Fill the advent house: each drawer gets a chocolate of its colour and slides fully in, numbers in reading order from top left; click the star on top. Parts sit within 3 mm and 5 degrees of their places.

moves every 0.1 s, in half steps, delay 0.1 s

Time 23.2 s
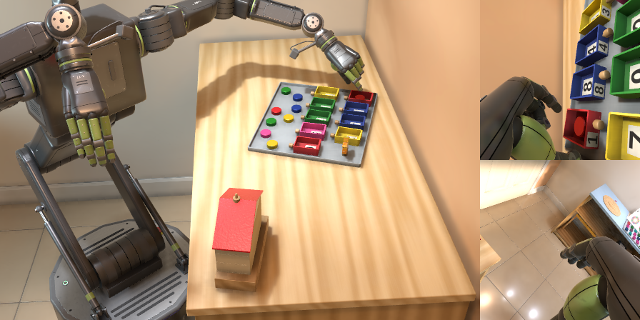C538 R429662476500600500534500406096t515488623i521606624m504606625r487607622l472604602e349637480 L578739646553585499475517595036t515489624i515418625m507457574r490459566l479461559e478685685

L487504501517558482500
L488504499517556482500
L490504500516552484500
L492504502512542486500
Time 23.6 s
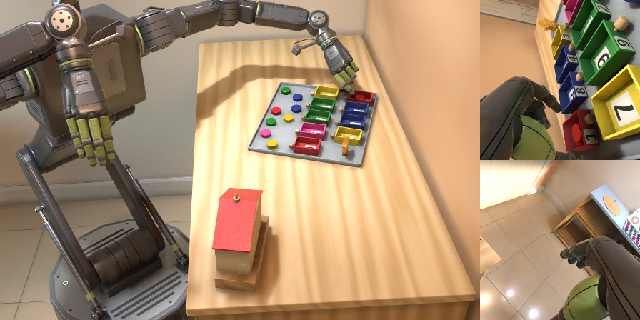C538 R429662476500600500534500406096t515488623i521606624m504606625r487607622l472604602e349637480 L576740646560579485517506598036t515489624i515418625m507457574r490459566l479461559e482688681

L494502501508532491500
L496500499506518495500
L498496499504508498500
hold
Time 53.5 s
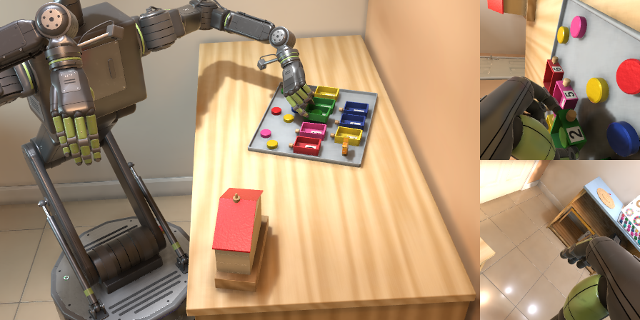C538 R423662477500600500529500404096t515488623i521606624m504606625r487607622l472604602e344636485 L539738617560577478535500594028t515483624i516424625m506456566r490460559l479460553e461693693

L449480426498496499500
L452490421m500499498r499499499l500499499
L460492420500498500500e541474489
L467490417500496500500e552486480
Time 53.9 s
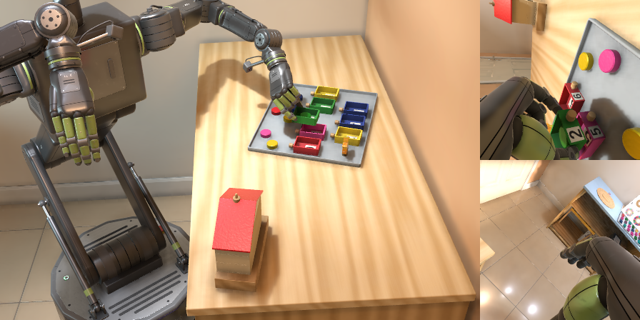C538 R423662477500600500529500404096t515488623i521606624m504606625r487607622l472604602e344636485 L529734601561577479533500594028t515483624i516424625m506456563r490459557l478459551e467687692

L471490415r500499499e561494471
L472490413498496499500e566498463
L471490412e570504454
L466490411498496499500e578488442
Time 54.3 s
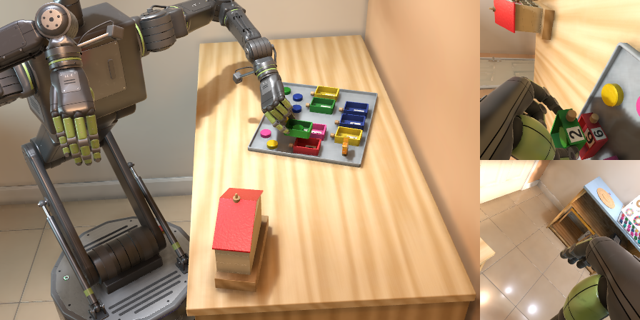C538 R423662477500600500529500404096t515488623i521606624m504606625r487607622l472604602e344636485 L522733583561576480531500595028t515483624i516424625m506455563r490458556l478458551e481686684

L463490412e586462431
L454490411498496499500e591448417
L444490408e589450398
L433492403497496501500
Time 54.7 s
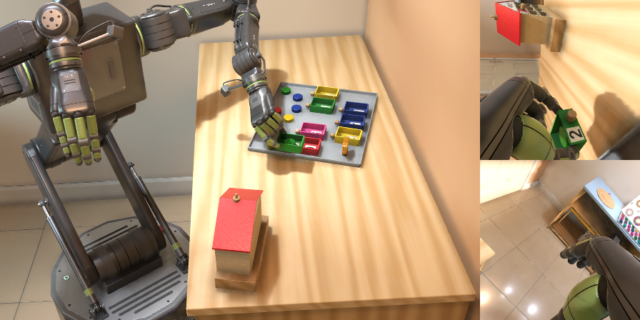C538 R423662477500600500529500404096t515488623i521606624m504606625r487607622l472604602e344637485 L514731564562576482528500596028t515483624i516424625m506455563r490458556l478458551e500677666

L424490402
L410490397499498502500
L401490393499496502500e546468306
L395490394e520474298
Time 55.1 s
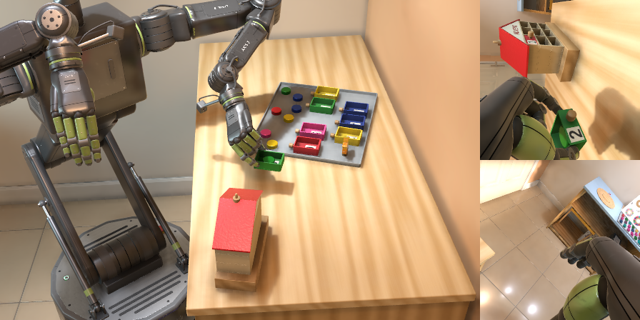C538 R423662477500600500529500404096t515488623i521606624m504606625r487607622l472604602e344636485 L497730543562577483527500596028t515483624i516424625m506455563r490458556l478458551e514669629

L391488401498498499500e490486302
L391488418498496499500e471492323
L396488436e456494349
L408490447500498500500
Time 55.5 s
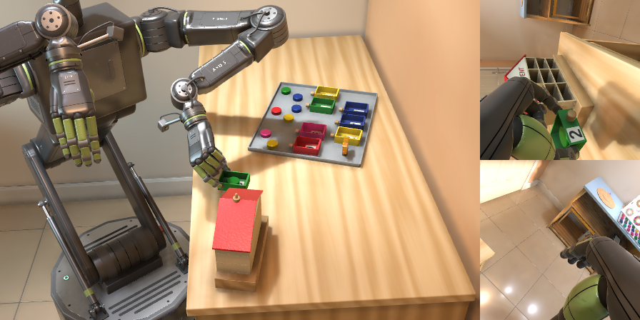C538 R423662476500600500529500404096t515488623i521606624m504606625r487607622l472604602e344636485 L475728523563576485523500597028t515483624i516424625m506455563r490458556l478458551e509666591

L423490450500498500500
L440488449497496501500
L455488445
L470490434500498500500e461498447
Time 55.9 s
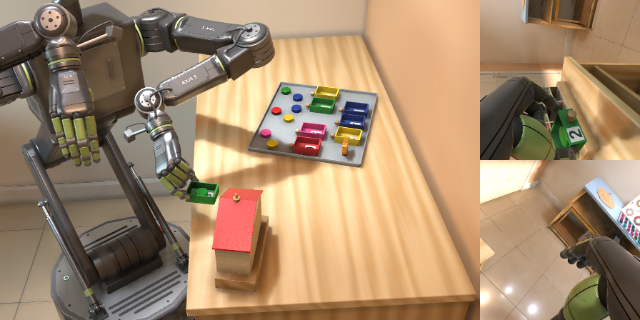C538 R423662476500600500529500404096t515488623i521606624m504606625r487607622l472604602e344636485 L459726511564576486521501598028t515483624i516424625m506455563r490458556l478458551e499667573

L483490423500498500500e461492454
L499490420
L515490425498498499500
L531490448
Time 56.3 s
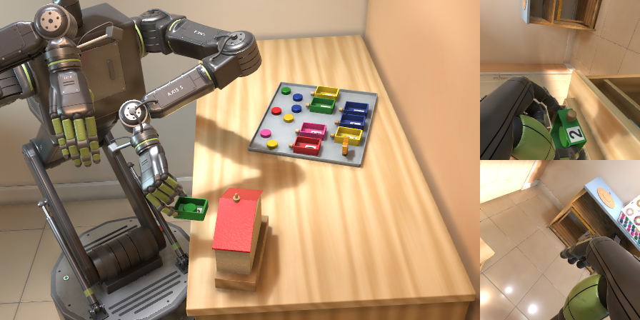C538 R423662476500600501529501404096t515488623i521606624m504606625r487607622l472604602e344637485 L457725494564576487519500598028t515483624i516424625m506455563r490458556l478458551e492666565

L536496476499500502500
L526496494
hold
hold
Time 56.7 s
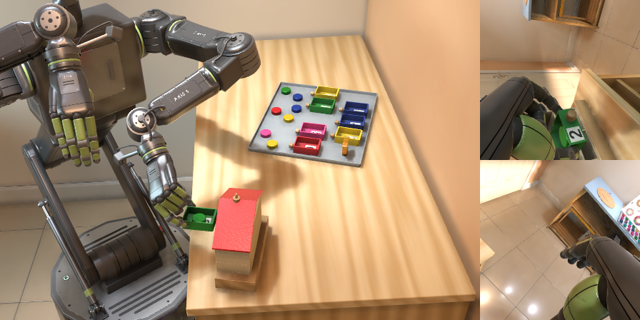C538 R423662477500600500529500404096t515488623i521606624m504606625r487607622l472604602e344637485 L462724489564576488518501598028t515483624i516424625m506455563r490458556l478458551e494667566

hold
hold
hold
L502498504
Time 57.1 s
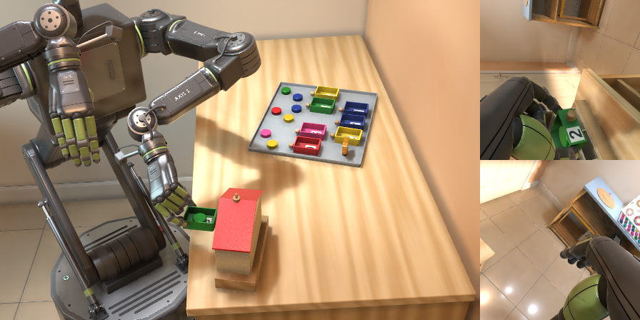C538 R423662476500600500529500404096t515488623i521606624m504606625r487607622l472604602e344637485 L462724489564576487519501598028t515483624i516424625m506455563r490458556l478458551e494667566

L501498506
Lt503476495i502523495r500499499
hold
hold
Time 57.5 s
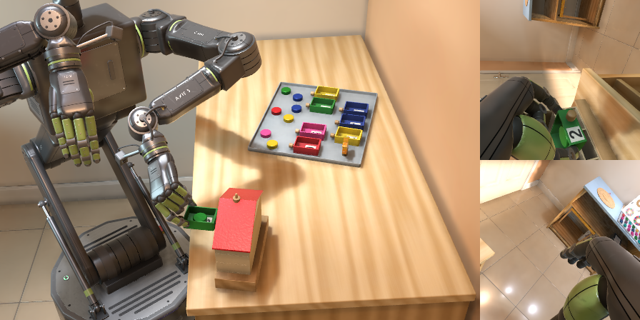C538 R423662476500600500529500404096t515488623i521606624m504606625r487607622l472604602e344637485 L462724489564576487519501598028t516484624i515424625m506455563r490457556l478458551e494667567

L485498511
L474500524
L483504549e506492509
L502506574e522496527
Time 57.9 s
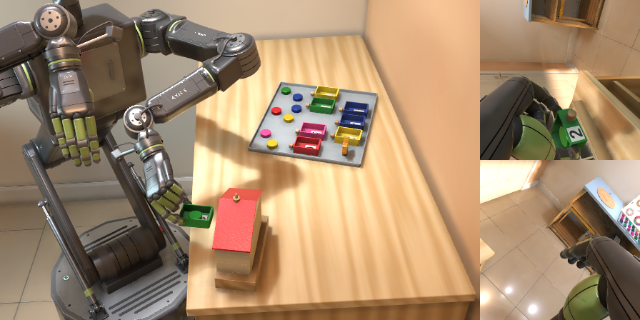C538 R423662476500600501529501404096t515488623i521606624m504606625r487607622l472604602e344637485 L459725494564576487519501598028t517484625i515424625m506455563r490457556l478458551e494666567

L518506587e536500544
L526508586501498498500
L533512579
L540510569
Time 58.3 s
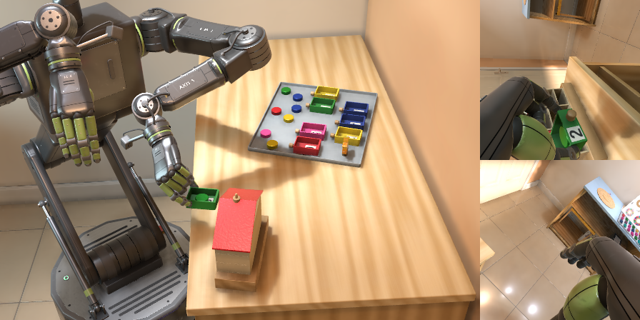C538 R423662477500600500529500404096t515488623i521606624m504606625r487607622l472604602e344636485 L464727512564576487518501598028t517484625i515424625m506455563r490457556l478458551e502667577

L549510560t500475495e541502571
L558510557e536496578
L568508556
L575508561
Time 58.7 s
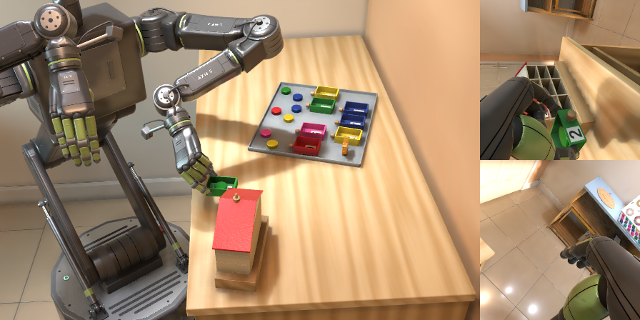C538 R423662477500600500529500404096t515488623i521606624m504606625r487607622l472604602e344636485 L477729525564576488518501598028t515483625i515424625m506455563r490457556l478458551e511667595

L582510568
L588508577501500498500e518508648
L588508591e501508665
L586508605e478518681
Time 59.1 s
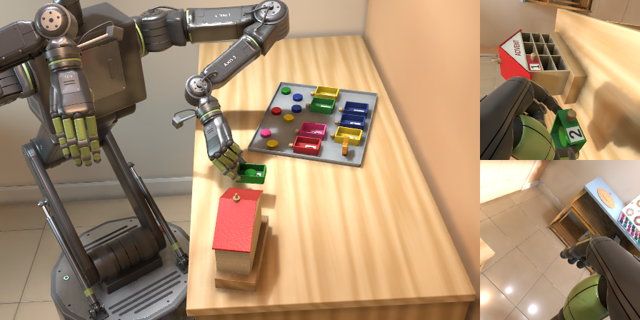C538 R423662477500600500529501404096t515488623i521606624m504606625r487607622l472604602e344637485 L495732541565575488518500598028t515483625i515424625m506455563r490457556l478458551e514669627

L583508615503500499500e452528695
L577510621
L565510624
L557510626
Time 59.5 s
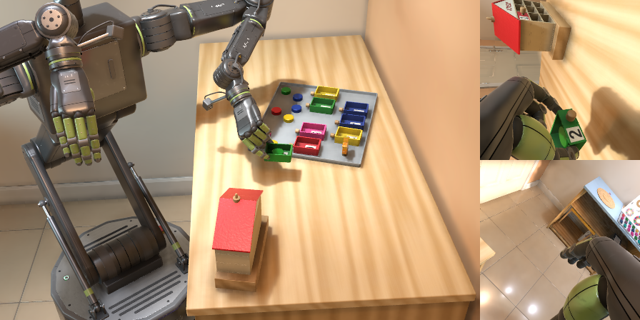C538 R423662477500600500529500404096t515488623i521606624m504606625r487607622l472604602e344637485 L512734566564576488519500598028t515483625i515424625m506455563r490457556l478458551e499677668

L546508621e379514621
L534508613
L525508602
L517508592503500499500
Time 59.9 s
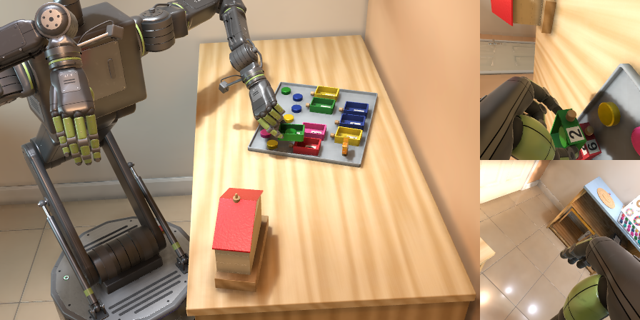C538 R423662477500600500529500404096t515488623i521606624m504606625r487607622l472604602e344637485 L520736590564576488518500598028t515483625i515424625m506455563r490457556l478458551e475676689

L513508584
L507508575t502476494
L499510555
L492514536501498498500
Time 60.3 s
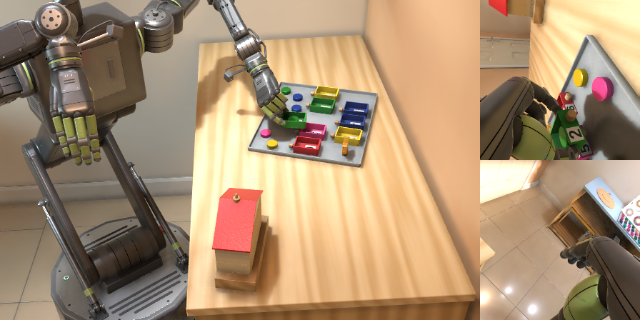C538 R423662477500600500529500404096t515488623i521606624m504606625r487607622l472604602e344636485 L521738607564576488518500598028t515483624i515424625m506455563r490457556l478458551e465663693

L488522518
L485528504
L488528497
L491526496t502482497i502518497
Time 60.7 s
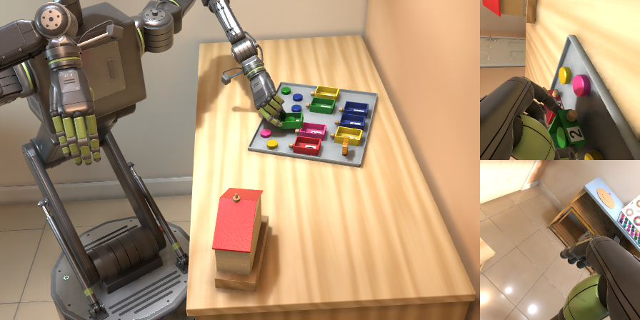C538 R423662477500600500529500404096t515488623i521606624m504606625r487607622l472604602e344636485 L519744609565575489517499598028t515483624i515424625m506455563r490457556l478458551e462669695

L493516495t501494499i501506499
L497506498t500501500i500499500
Lt500503500i500497500
Lt500504500i500496500
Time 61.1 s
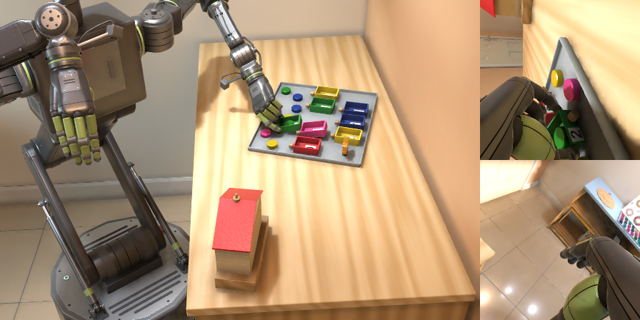C538 R423662477500600500529500404096t515488623i521606624m504606625r487607622l472604602e344636485 L518746609565575489517499598032t515485624i515421625m506455563r490457556l478458551e462672695

Lt500505500i500495500m500501505r500502504l500502504
L498498499500502500500t500503500i500497500m500501506r500501504l500501503
Li500499500m500500507r500502507l501501506
Li500501500m500500506l501501504
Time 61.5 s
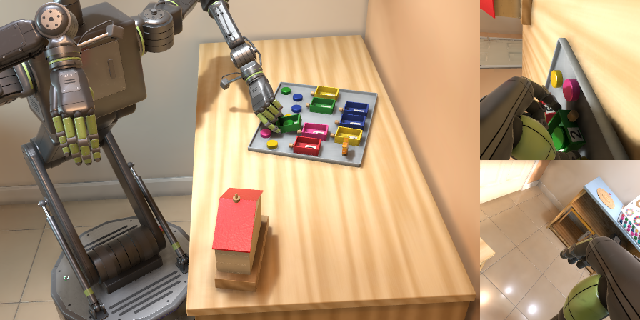C538 R423662477500600500529500404096t515488623i521606624m504606625r487607622l472604602e344636485 L518746609565575489518499598037t515489624i515417625m506456569r490459561l478460555e462671695

Lt500499500m500500505r500500503l501501504
Lr500500502l500500502
Lr500500502
Lm500500501l500500501
Lr500500501
Lr500500501
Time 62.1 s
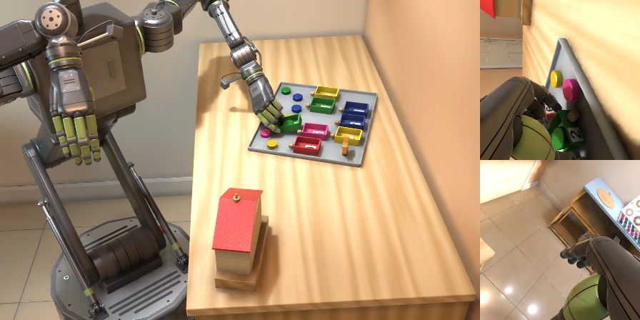C538 R423662477500600500529500404096t515488623i521606624m504606625r487607622l472604602e344636485 L518746609565575489518499598036t515489624i515418626m506456574r490460566l479461560e462671695

L499498497
L499498494
hold
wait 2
L493482500
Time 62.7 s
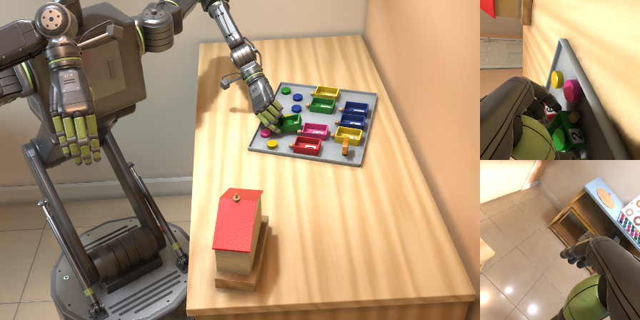C538 R423662477500600500529500404096t515488623i521606624m504606625r487607622l472604602e344636485 L518746608565575489518499598036t515489624i515418626m506456574r490460566l479461560e462671695

L489468502
L493468503501500503500
L500474500499502504500
L503486499
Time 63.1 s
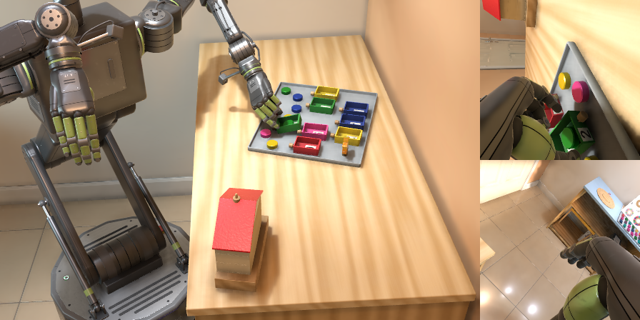C538 R423662477500600500529500404096t515488623i521606624m504606625r487607622l472604602e344636485 L517741609564576488518500598036t515489624i515418626m506456574r490460566l479461560e462662694

hold
hold
hold
L497500501500500493500
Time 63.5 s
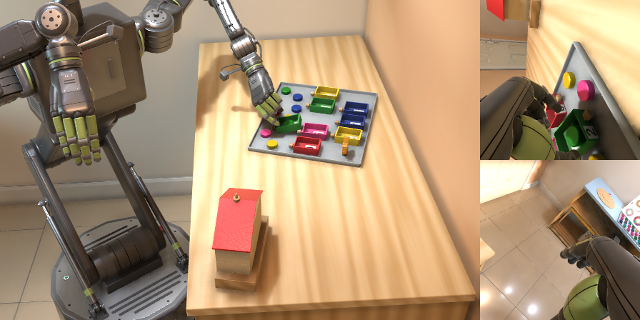C538 R423662477500600500529500404096t515488623i521606624m504606625r487607622l472604602e344636485 L517740609563577488519500598036t515489624i515418626m506456574r490460566l479461560e463661693

L497504501497498486500
L498508499494498477500
L498514499495498472500
L498514499495498475500
